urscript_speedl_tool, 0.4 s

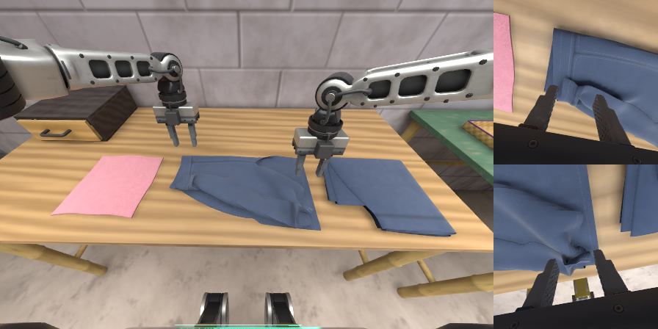R 170 349 287, -1 99 -15, 100 0 -2, 46. L -198 346 408, 0 98 -17, 100 0 -1, 48. Base. Head 0 48. Camera 1278, 0 74 67, 100 0 0

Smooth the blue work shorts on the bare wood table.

speedl(in_tool([0.011, 0.021, 0.055, -0.01, -0.49, 0.00]), a=5) # right
rq_move(147) # right
speedl(in_tool([0.021, -0.008, 0.058, 0.00, -0.44, 0.00]), a=5) # left
rq_move(154) # left
set_base([0.000, 0.000, 0.000])
set_head([0.00, 0.00])
